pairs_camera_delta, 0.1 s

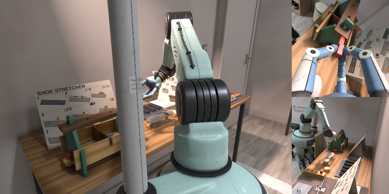R -29 2 957, -63 66 -40, -71 -30 64, 6, tips 0 -15 146, 5 7 143, -5 7 143. Base. Camera 510, -1 -95 -30

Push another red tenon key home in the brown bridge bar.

position x=-26 y=+6 z=-21 rotation rx=-7.0 ry=+1.8 rz=-0.5 grip=+11 thumb thumb_x=+0 thumb_y=+25 thumb_z=-16 index index_x=-22 index_y=-16 index_z=-19 middle middle_x=+22 middle_y=-17 middle_z=-19 | base forward=+0 left=+0 turn_left=+0.0
